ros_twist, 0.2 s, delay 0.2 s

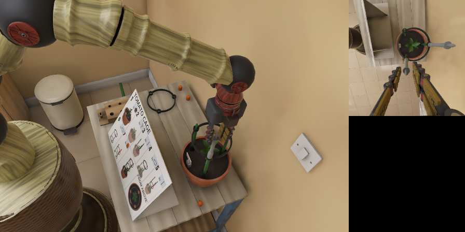R 523 -428 1105, 1 0 -100, 90 -43 1, 32. Base. Camera 104 -633 1838, 42 39 -82, 72 -70 4

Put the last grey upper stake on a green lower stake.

twist: {linear: {x: -0.001, y: 0.002, z: 0.049}, angular: {x: 0.00, y: 0.00, z: 0.00}}
gripper: {position: 0.034}
cmd_vel: {linear: {x: 0.000, y: 0.000}, angular: {z: 0.00}}
